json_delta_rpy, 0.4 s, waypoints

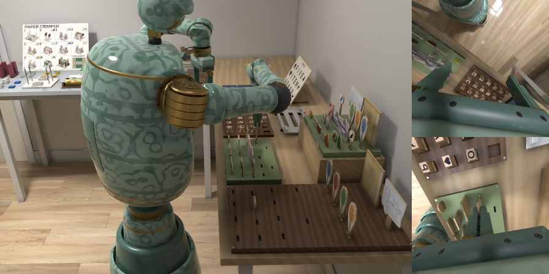R 482 84 86, 0 0 -100, 91 -41 1, 3. L 319 222 221, 0 0 -100, 0 100 0, 110. Base. Camera -249 -1078 748, 36 81 -47, 91 -42 -2

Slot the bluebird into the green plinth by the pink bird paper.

{"right": {"position": {"x": 0.0, "y": -0.2, "z": -1.4}, "rotation": {"roll": 0.3, "pitch": 0.1, "yaw": -0.4}, "grip": 0.16}, "left": {"position": {"x": -0.1, "y": -0.4, "z": 0.0}}, "base": {"forward": 0.2, "left": -0.3, "turn_left": 0.0}}
